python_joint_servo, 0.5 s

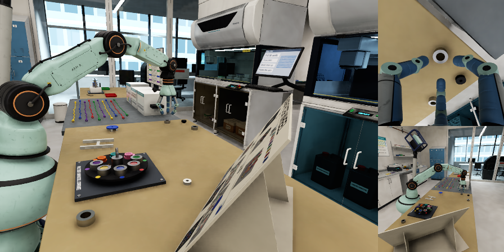R joints -11 43 56 -2 71 19, 616 123 67, 1 0 -100, 99 -13 1, 48, tips 0 -33 146, 28 16 147, -28 16 146. Torso joints 232. Base. Camera -86 -878 328, 63 73 -27, 76 -65 4
arm.servo_j([-0.196, 0.754, 0.973, -0.035, 1.244, 0.332])
arm.gripper.move(0.048)
arm.move_thumb(0.000, -0.033, 0.146)
arm.move_index(0.028, 0.016, 0.147)
arm.move_middle(-0.028, 0.016, 0.146)
torso.move(0.232)
base.move(0.000, 0.000, 0.000)

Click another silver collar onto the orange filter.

arm.servo_j([-0.195, 0.767, 0.997, -0.035, 1.206, 0.333])
arm.gripper.move(0.049)
